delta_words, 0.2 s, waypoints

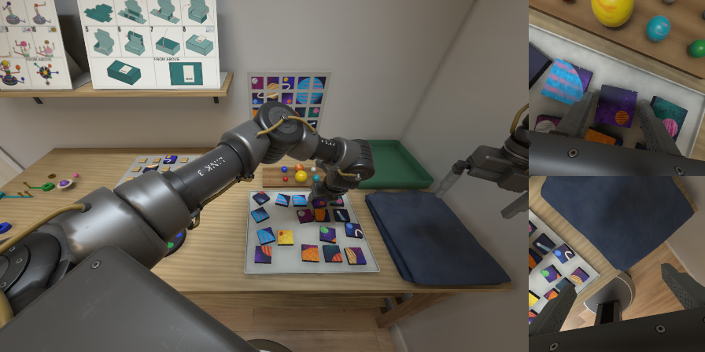R 462 338 279, 0 100 0, 88 0 -48, 110. L 209 571 492, -7 91 40, 99 0 17, 60. Base. Head 29 43. Camera 609, 0 68 73, 100 0 0

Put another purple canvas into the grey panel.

R right 0 L left 1 down 12 away 1 tipaway 0 B500500500
